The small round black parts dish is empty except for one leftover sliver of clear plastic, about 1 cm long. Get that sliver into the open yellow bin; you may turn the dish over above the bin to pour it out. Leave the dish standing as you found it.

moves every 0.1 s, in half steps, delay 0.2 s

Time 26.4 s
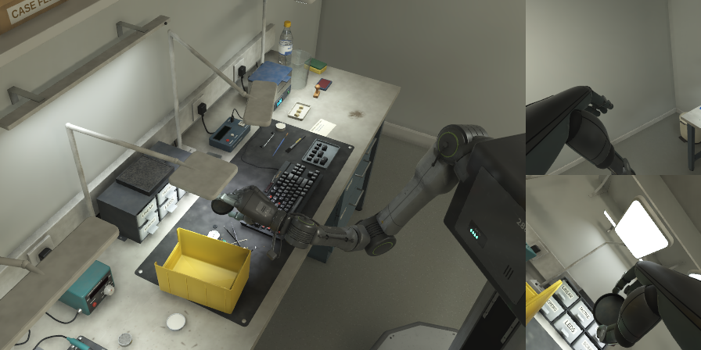C543 R482780519431548554446416506045t519513648i518597649m507553574r488551567l474549561e603813523 L610684330459591493550529581114t518513647i525376648m505376649r485375645l467377622e728641327

R510528590456512504500
R509526588456514504500
R509528586456514502500
R507528584456514502500
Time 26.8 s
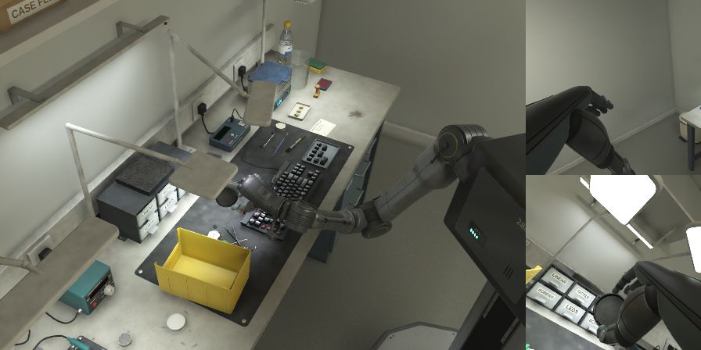C543 R484786534433560543449420532045t519513648i518597649m507553574r488551567l474549561e603811539 L610684330459591493550529581114t518513647i525376648m505376649r485375645l467377622e728641327

R507528584458514501500
R507528584458516501500
R506528582458516501500
R506528578457516499500
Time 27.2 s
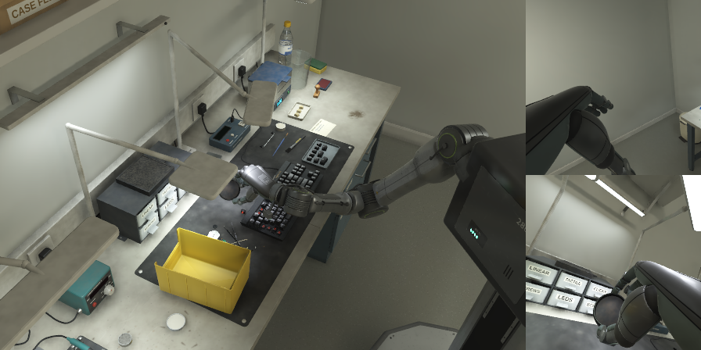C543 R485791549435570530454432557045t519513648i518597649m507553574r488551567l474549561e603806556 L610684330459591493550529581114t518513647i525376648m505376649r485375645l467377622e728641327

R506528578457516499500
R507528576457518499500
R509528574459518499500
R508530572459518499500
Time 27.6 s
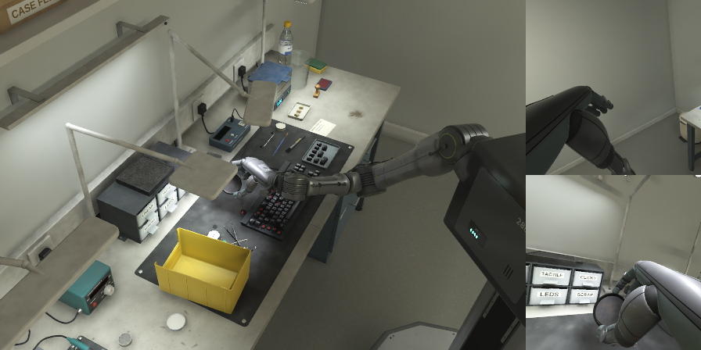C543 R485797561437575519460448575045t519513648i518597649m507553574r488551567l474549561e603797572 L610684330459591493550529581114t518513647i525376648m505376649r485375645l467377622e728641327

R508530570459518499500
R509532565457520499500
R510534559459518499500
R508538547461516499500
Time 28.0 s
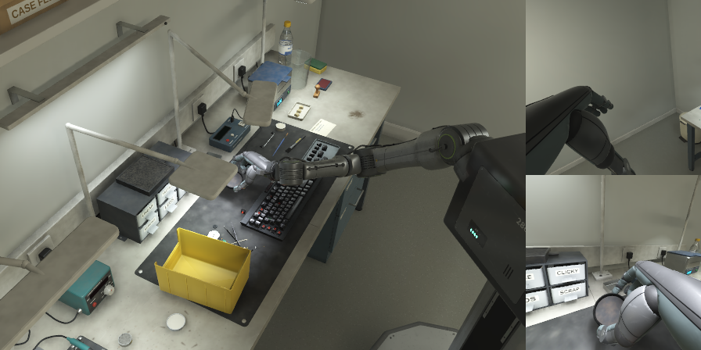C543 R486804575438578503470472591045t518513648i518597649m507553574r488551567l474549561e604788585 L610684330459591493550529581114t518513647i525376648m505376649r485375645l467377622e728641327

R508540533467512498500
R505540517
R503536508492502499500
R502530502
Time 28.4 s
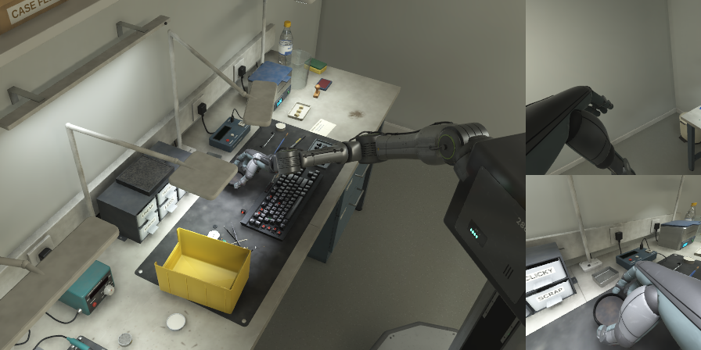C543 R487810583438578492479494598045t518513648i518597649m507553574r488551567l474549561e606781593 L610684331459591493550529581114t518513647i525376648m505376649r485375645l467377622e728641327

R502522500
R504518497
R502512498
R502506500
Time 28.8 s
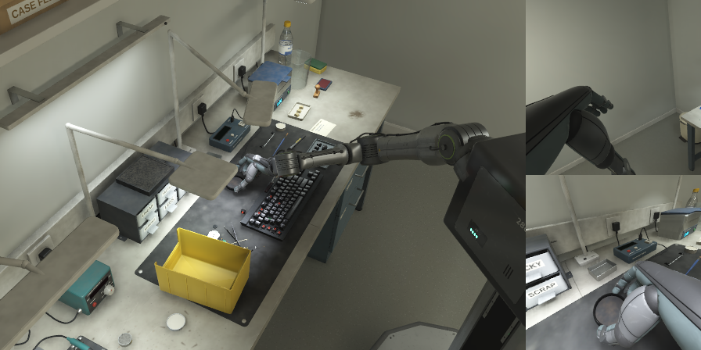C543 R488817585438578488481500598045t518513648i518597649m507553574r488551567l474549561e607783592 L610684330459591493550529581114t518513647i525376648m505376649r485375645l467377622e728640327

hold
hold
hold
Rt500508500i500493500
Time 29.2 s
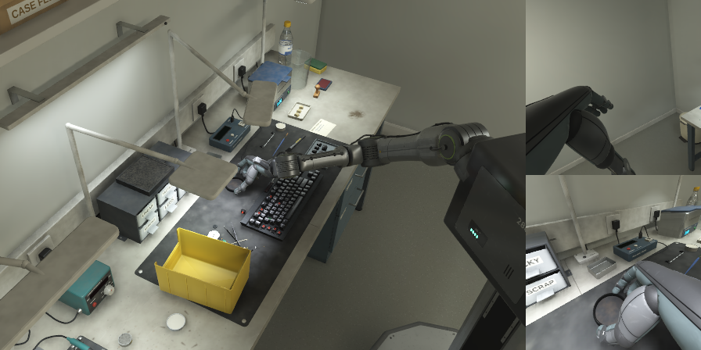C543 R488819584438578488481500598045t519513648i518597649m507553574r488551567l474549561e608784591 L610684330459591493550529581114t518513647i525376648m505376649r485375645l467377622e728640327

R502502500t500501500i500500501
Rt500499500i500501500
R502500500t500499500
R500492500t500499500i500501500
R502480502t500498500i500501500
R506460501t499495500i500505500m500500501r500500501
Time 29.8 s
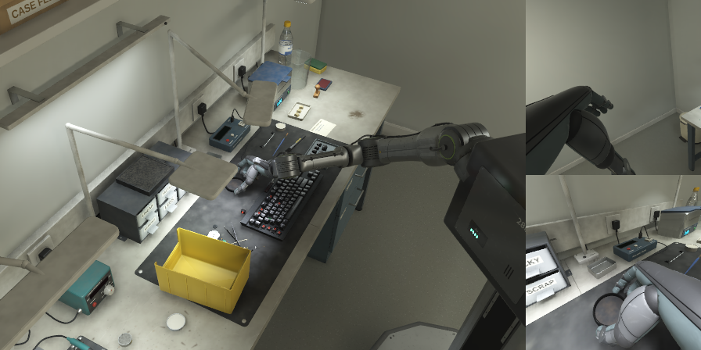C543 R488819584438578488481500598047t520511648i518599650m507553574r488551567l474549561e608784591 L610684330459591493550529581114t518513647i525376648m505376649r485375645l467377622e728640327

R513440502t499492500i500508500m500499506r500500504l501498503
R525424504t499491500i500510500m500498509r500499505l501498506
R534414506t499490500i499510500m500498509r500497508l500499504
R542418507m500500507l500499502
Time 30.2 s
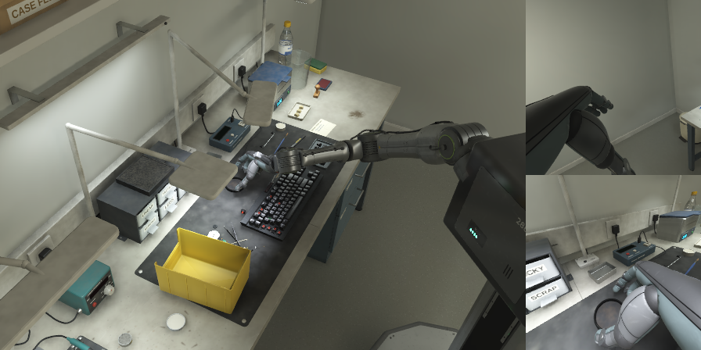C543 R489812585438578488481500598056t518505648i518606650m507552578r488551569l475548563e607780594 L610684331459591493550529581114t518513647i525376648m505376649r485375645l467377622e728640327

R544426507m500501505r500500502l500500502
R540444507r500500502
R531458505r500500502l500500502
R519476503r500499503l500500502
